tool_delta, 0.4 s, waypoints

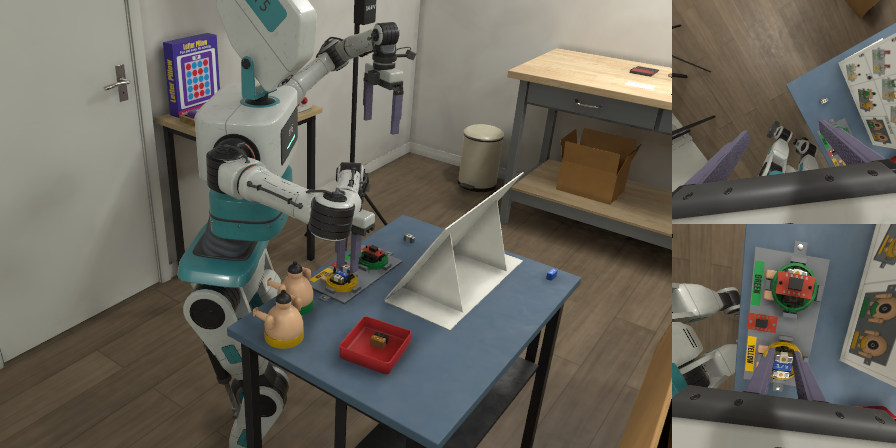R 50 922 1500, 0 100 0, 79 0 -61, 33. L 147 662 1881, 0 100 0, 52 0 -85, 128. Base. Camera 979, 1 47 88, 100 -2 0

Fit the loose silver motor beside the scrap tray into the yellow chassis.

R499500512500500501491 L500500500 B500500500
